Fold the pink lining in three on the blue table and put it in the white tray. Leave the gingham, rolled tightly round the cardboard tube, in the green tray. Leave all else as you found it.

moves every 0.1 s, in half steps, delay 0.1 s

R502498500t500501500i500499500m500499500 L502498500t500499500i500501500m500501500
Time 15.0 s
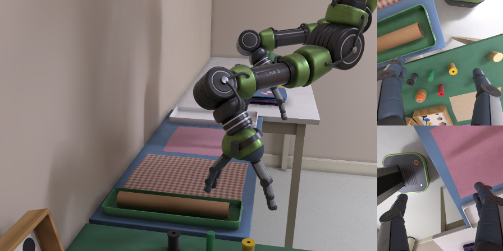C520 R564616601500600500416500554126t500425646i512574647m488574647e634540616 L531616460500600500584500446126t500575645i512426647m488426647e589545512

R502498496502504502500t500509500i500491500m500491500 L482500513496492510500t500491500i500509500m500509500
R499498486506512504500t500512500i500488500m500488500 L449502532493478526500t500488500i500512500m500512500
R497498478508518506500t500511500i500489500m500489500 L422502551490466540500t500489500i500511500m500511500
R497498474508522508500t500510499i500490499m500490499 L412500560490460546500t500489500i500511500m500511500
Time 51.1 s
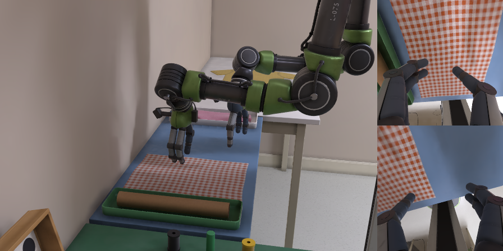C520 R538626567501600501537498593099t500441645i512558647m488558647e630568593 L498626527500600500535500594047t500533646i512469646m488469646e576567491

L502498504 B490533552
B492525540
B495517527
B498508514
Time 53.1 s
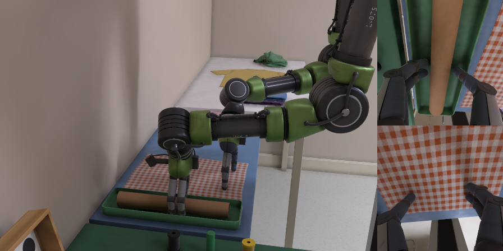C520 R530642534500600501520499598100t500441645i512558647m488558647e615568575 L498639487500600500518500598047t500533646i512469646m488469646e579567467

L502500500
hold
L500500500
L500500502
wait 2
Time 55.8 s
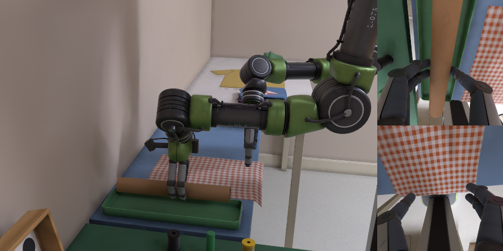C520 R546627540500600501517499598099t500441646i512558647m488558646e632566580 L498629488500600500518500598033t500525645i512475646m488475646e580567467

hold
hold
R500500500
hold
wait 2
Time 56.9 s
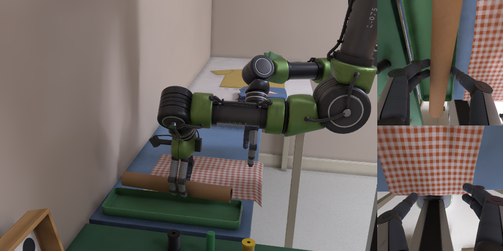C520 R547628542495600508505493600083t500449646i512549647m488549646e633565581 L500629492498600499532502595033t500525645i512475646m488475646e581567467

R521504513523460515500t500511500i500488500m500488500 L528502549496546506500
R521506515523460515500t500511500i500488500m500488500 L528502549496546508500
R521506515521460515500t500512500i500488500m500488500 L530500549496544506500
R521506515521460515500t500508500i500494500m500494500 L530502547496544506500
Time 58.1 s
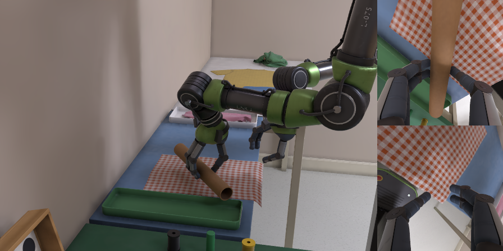C520 R556631550454584527449449569036t500473645i512526646m488527646e643560595 L513631517483599498590516541033t500525645i512475646m488475646e583567471

R521506515521460515500t500499501i500501501m500500501 L528500547496546506500
R521506515521462517500 L526500547494546506500
R521506515523460517500 L526502547496544506500
R521506517523460515500t500499500 L526504545496542506500
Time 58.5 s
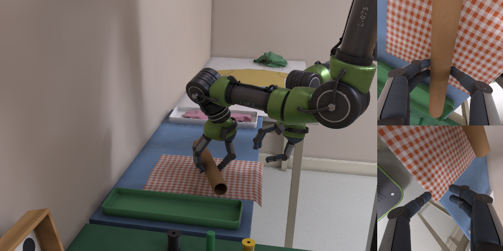C520 R559632552440576525440436548034t500474645i512525647m488526647e644558603 L518631526479598500597521515033t500525645i512475646m488475646e582567473

R521506515523460515500 L526508541496540506500
R521512515521464515500 L519516531496532502500
R518518511519468517500 L515528521498522498500
R516534509517476519500 L506538512498512494500
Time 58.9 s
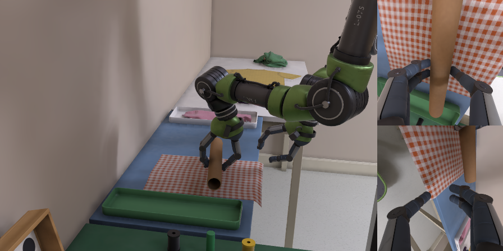C520 R562633555428566519438425524036t500473645i512526647m488526647e644554612 L522633533476597503597524490033t500525645i512475646m488475646e582567475

R512550506513482522500 L502544506500506494500
R512568502509490522500 L500532500500502494500
R510574500505496522500
R508554496
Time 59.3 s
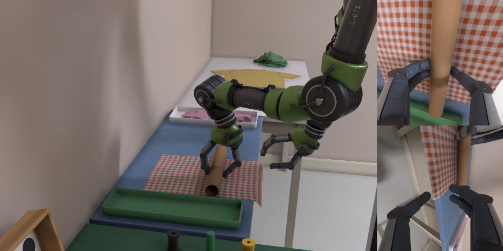C520 R564640557418555515445417510036t500473645i512526647m488526647e635554618 L523640535479598503597521485033t500525645i512475646m488475646e579566478

hold
R502506498500500502500
R502500500
hold
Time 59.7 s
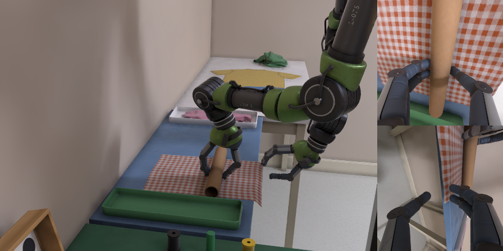C520 R565647556415550515451413509036t500473645i512526647m488526647e628556617 L522640535480598504597520485033t500525645i512475646m488475646e579566478

hold
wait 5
Lt500495499i500505499m500505499
L500498498t500499500i500501500m500501500
Lt500501500i500498500m500498500
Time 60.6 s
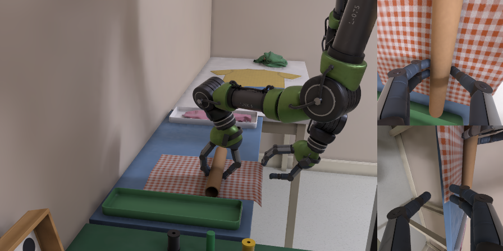C520 R565647556414550515451413509036t500473645i512526647m488526647e628556617 L522640535480598503597520485034t500526645i512475646m488475646e579566478

Lt500503500i500497500m500497500
L502498498t500504500i500496500m500496500
Lt500506500i500494500m500494500
hold
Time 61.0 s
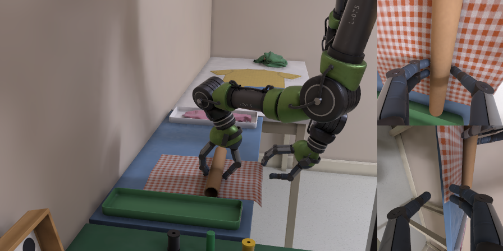C520 R565647556414550515451413509036t500473645i512526647m488526647e628556617 L522640535480598504597520485041t500529645i512472647m488472647e579566478

hold
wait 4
L502498498
hold
L502480498500500504500
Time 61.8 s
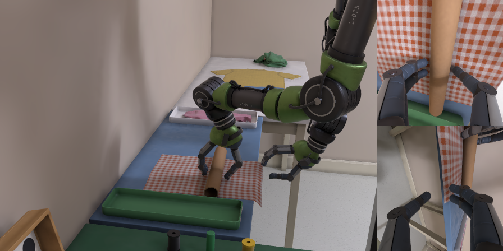C520 R565647556414550515451413509036t500473645i512526647m488526647e628556617 L522640535480598504597520485049t500533645i512468647m488468647e579566478

L504452498500500512500
L514434493503500520500t500495500i500505500m500505500
L529438481505500526500
L551458466505500534500t500495500i500505500m500505500
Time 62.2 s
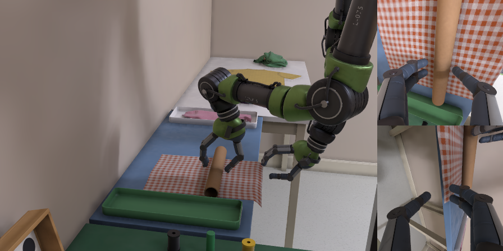C520 R565647557414550515451413509036t500473645i512526647m488526647e628556617 L523632534473596504595527485045t500531645i512469647m488469647e582567475

L568480451506502540500t500498500i500502500m500502500
L582496443506502544500t500494499i500504499m500504499
L588504438508502546500t500498500i500502500m500502500
L590506438508502546500t500494499i500505499m500505499
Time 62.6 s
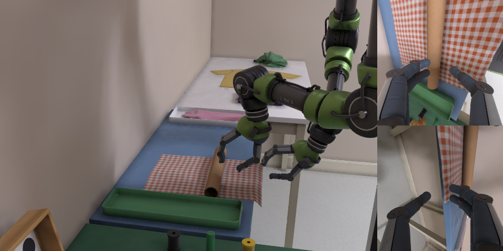C520 R565647556414550515451413509036t500473645i512526647m488526647e628556617 L534629526451587508586549486036t500526645i512474646m488474646e597567459

L588506436508502546500t500502500i500500501m500500501
L582512441508502544500i500499500m500499500
L572522447508502540500t500503501
L558540460507502536500i500499500m500499500
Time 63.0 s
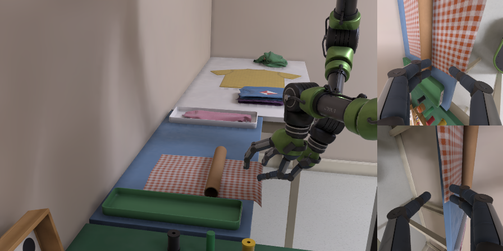C520 R565647556414550515451413509036t500473645i512526647m488526647e628556617 L549630516430570511569571488035t500526645i512475647m488475647e605561435

L543558472507502530500
L531574485505500526500
L524584493505500522500
L516572497503500518500
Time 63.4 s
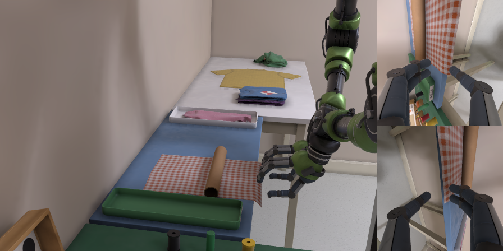C520 R565647556414550515451413509036t500473645i512526647m488526647e628556617 L556640511418555514554583490036t500527646i512474647m488474646e593559426

L510544498
L504518498
L502504498
hold
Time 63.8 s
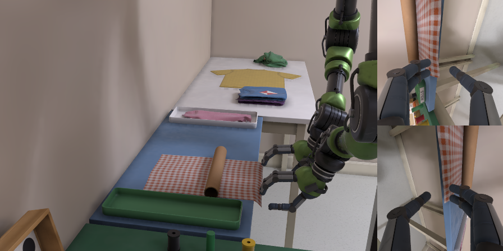C520 R565647556414550515451413509036t500473645i512526647m488526647e628556617 L557647511415550515549587491036t500527646i512474647m488474646e588561430

hold
R484500503 L482500503
R466500505 L464500505
R452500508 L452500508
R452498508t500504500i500495500m500495500 L452498508t500495500i500504500m500504500
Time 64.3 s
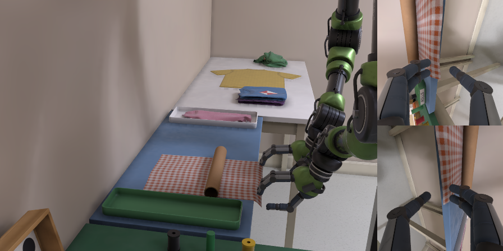C520 R563647557415550515451413509036t500473645i512526647m488526647e631556615 L555648511415550515549586491036t500527646i512474647m488474646e590561430

R466498505t500505500i500494500 L468496505t500494500i500505500m500505500
R484496503m500494500 Li500505500
R498496500t500505500i500494500m500494500 L498496500t500494500i500505500m500505500
R502496500t500505500i500494500m500494500 L502496500t500494500i500505500m500505500
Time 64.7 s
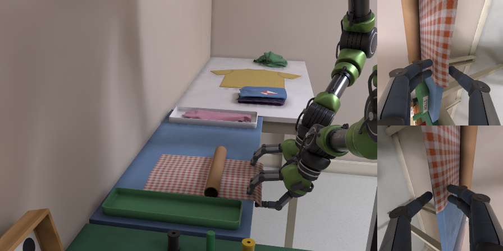C520 R556647558414550515451413509027t500477645i512521647m488521647e639557609 L548647512415550515549586491027t500522646i512478647m488478646e596561432

R504496500i500494500m500494500 L504494500t500494500i500505500m500505500
R504494498t500505500i500494500m500494500 L506494500t500494500i500505500m500505500
R504494498t500505500i500494500m500494500 L506494498t500494500i500505500m500505500
R504494498t500505500i500494500m500494500 Lt500494500i500505500m500505500
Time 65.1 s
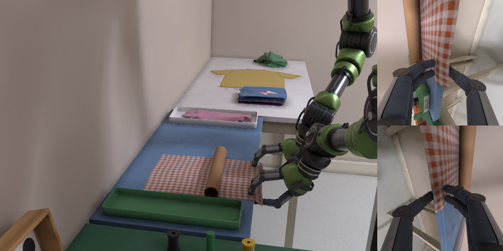C520 R557646558414550515451413509016t500482645i512515647m488515647e639557610 L549646512415550515549586491016t500516646i512483647m488483647e595561431

R504494500t500505500i500494500m500494500 L504496498t500494500i500505500m500505500
R504494500t500505500i500494499m500494499 L504496500t500494500i500505500m500505500
R504496500t500505500i500494499m500493499 L504494500t500500499i500505500m500505500
R504496500t500505500i500494499m500493499 Li500505500m500505500
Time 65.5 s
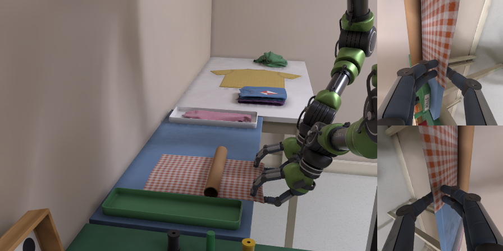C520 R557645558414550515451413509004t500487646i512509647m488509647e638557611 L550646512415550515549586491004t500509646i512489647m488489647e595561430

R504496500t500506500i500494500 L504496498i500505500m500505500
R504496500t500506500i500494500m500493500 L504496498t500501500i500505500m500505500
R504496500t500507499i500494499m500493499 L504494498i500506500m500506500
R502492500t500508499m500497499 L502492500i500507499m500506499
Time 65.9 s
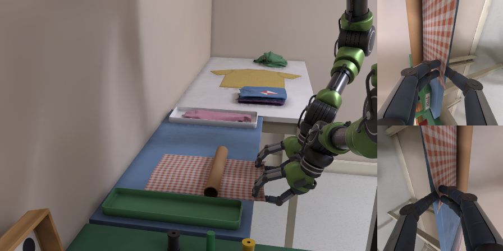C520 R558644557414550515451413509000t500491647i512505648m488507648e638556612 L550645512415550515549587491001t500511645i512493647m488493647e594560430

R502484500t500508496i500494497m500492496 L502484500t500498500i500503499m500502499
R502474500t500511495i500490496m500489495 L502474500t500493498i500505497m500504498
R502464500t500514493i500487495m500486494 L502464498t500489496i500507496m500507497
R502460498i500488495 L502458498t500489495i500508496m500508496
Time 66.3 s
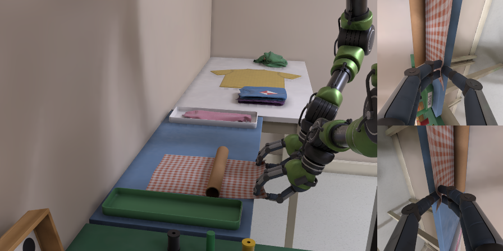C520 R559642557414550515451413509000t500493647i512504648m488505648e638556613 L550642512415550515549586491000t500510645i512497647m488497647e594560429

R502470500t500514493 L502468498
R502484500 Li500508496m500508496
hold
hold
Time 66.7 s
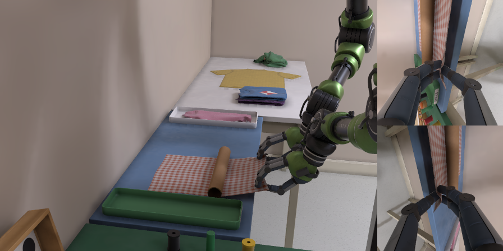C520 R559637557415550515451413509000t500493647i512503648m488505648e639554615 L551637512415550515550586491000t500508645i512497646m488497646e594559426

L500500500
R502500500t500516492i500487494m500486494 L502500500t500489495i500510496m500509496
R514498499t500520490i500484492m500483492 L514500497t500485492i500512494m500512494
R528498497500498500500t500520489 L528498495500498500500i500513494
R538498494m500483491 L538498492
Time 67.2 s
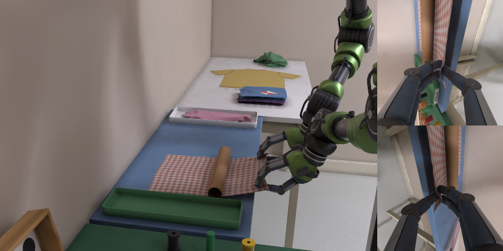C520 R559637557414550515451413509000t500493647i512503648m488504648e638554616 L551637512415550515549587491000t500508645i512498646m488498646e593559426

R540498494 L540498494m500512494
R536494497500498498500 L536494495500498498500
R528486497500498496500 L528488495500498496500
R506468500500498492500 L506470498500498492500
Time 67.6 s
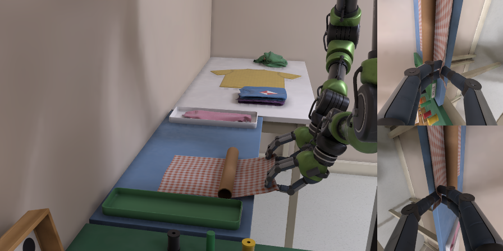C520 R566636556414550514451413508000t500493646i512503648m488504648e629553622 L558636511415550514550586492000t500508644i512498646m488498646e587559426

R482450503499500486500 L484452501497498486500
R460436506497500482500 L460438506497498482500
R446434508497500480500 L446436506497500480500
R432440511497500478500 L434442509497500478500
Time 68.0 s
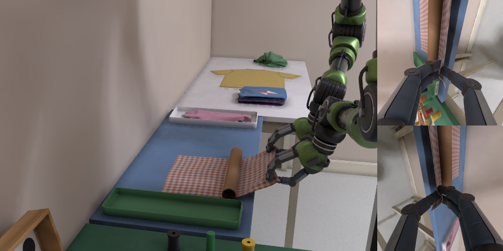C520 R564629556418556513444417509000t500493646i512503648m488504648e638551621 L556630511419557513556582491000t500508644i512498646m488498646e591558424

R420448511497500476500 L424452509497500476500
R412464513497500474500 L416464511497500474500
R409478516497500474500 L412478511495500474500
R411496516495500472500 L414496513495500474500
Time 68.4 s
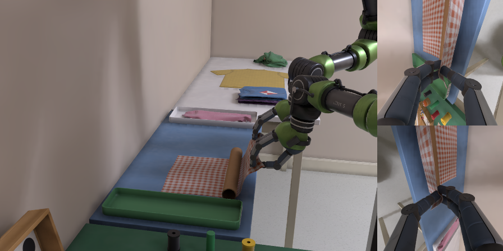C520 R552620558427568511433426510000t500493646i512503648m488504648e652555599 L545621513428568512567573490000t500508644i512498646m488498646e608559430

R415510515495500472500 L418510513495500472500
R424524513495500470500 L428524511495500472500
R434534511497500470500 L436532509495500470500
R448540508497500470500 L450538506495500470500
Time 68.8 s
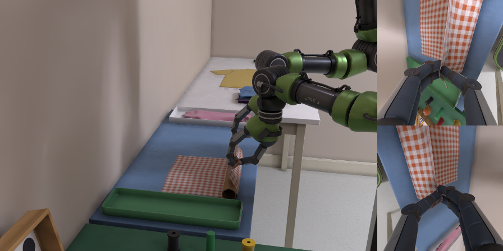C520 R537621561440579509422439512000t500494646i512503648m488504648e640563582 L531622515440579510579561488000t500507644i512498646m488498646e608565448

R460542506497500472500 L462540504495500472500
R474540505497500474500 L474538503497500474500
R484538503497500478500 L484536503497500478500
R492534502497500482500 L492530500497500482500
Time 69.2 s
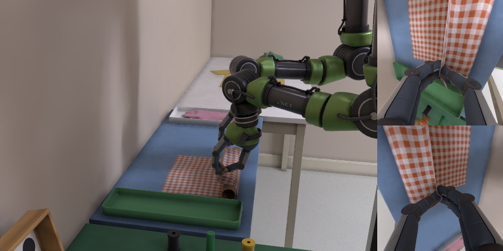C520 R530629562454589507412454513000t500494646i512503648m488504648e624567577 L523629516455589508588546486000t500507644i512498646m488498646e599567460

R496528500497500486500t500519490m500484492 L498526500498500488500t500486493i500512494
R502520500t500510494i500493495m500492495 L502518498t500493496i500504497m500504497
R504512500500500498500t500494498i500509498m500508498 Lt500507500i500490500m500490500
R504504502502500510500t500483500i500516499m500517499 L502502500500500510500t500517501i500482500m500481500
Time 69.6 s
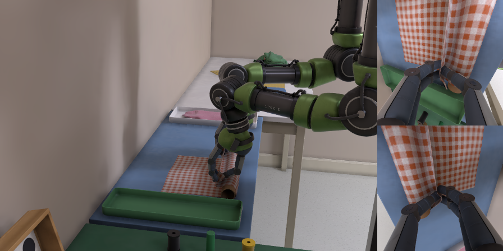C520 R528634562463593505408462514000t500494646i512503648m488504648e618568575 L522634516463593506591538485000t500507644i512498646m488497646e595568463

R502496502505500522500t500480501i500520500m500520500 L502496500503500522500t500519502i500478501m500478501
R500492500505500532500t500483501i500518501m500517501 L502494500505500530500t500517502m500484501
R502494500505500534500t500486501i500510500m500508500 L502498500505500534500t500515502i500492500
R502496500505500534500t500488501i500504500 L500498500505500534500t500515502m500498500
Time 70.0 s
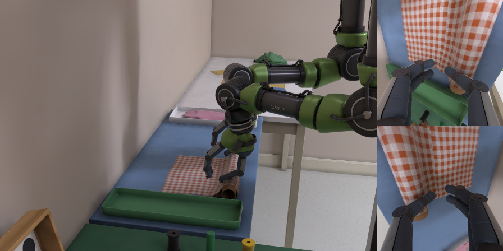C520 R528634562454588507413453513023t500481644i512520647m488521647e623567576 L522634517454589507587546486023t500518643i512478647m488478647e598567461

R500496500505500534500t500489501 L500498500505500534500t500514503
R500498500505500536500t500489501 L500500500505500536500t500514503
R500496500505500536500t500490502 L500500500505500536500
R502496500503500536500t500490502 L502498500505500536500t500513503
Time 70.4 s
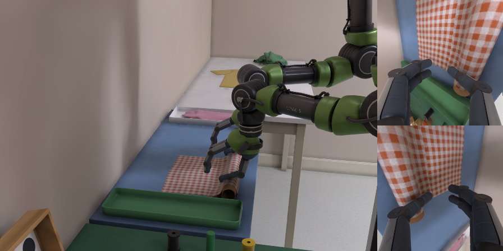C520 R527632562438578510423437512031t500476644i512524647m488524646e631566579 L521632517438578510577563488030t500523644i512476646m488476647e604566455

R502496500503500536500 L502498500505500536500
R504496500505500536500t500491502 L502498500506500538500
R502494500505500536500t500491502 L502498498505500536500
R502498500503500526500t500492502 L502500498505500526500t500511502
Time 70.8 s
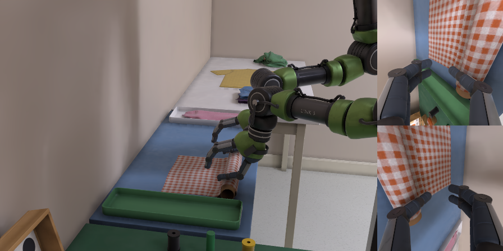C520 R527630562424564512437423510033t500474645i512524647m488524646e639564582 L521630517424564512563577490033t500526645i512476646m488476647e607565448

Rt500493502
Lt500509501
R500506500t500495501 Lt500508501
Rt500496501
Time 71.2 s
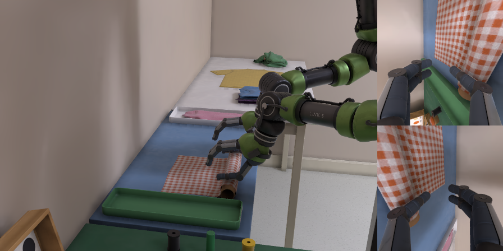C520 R527628562418555512446417509035t500472646i512524647m488524646e642562585 L521628517418555513555583492035t500528646i512476646m488476647e609564445

R500506500t500497501 L498508500t500507501
R496506500 L496508500
R490506502t500497500 L488508500t500506501
R476506503t500497500 L476508503
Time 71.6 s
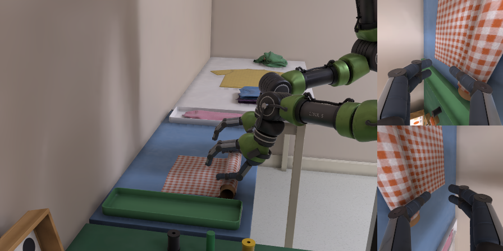C520 R527629562417555512446417509034t500473646i512524647m488524646e642562585 L521628517418555513555583491034t500527646i512476646m488476647e609564445

R464506505 L464508505
R456504506t500497500 L456508506t500506501
R456504506 L456508506t500505500
R464504505 L466506503
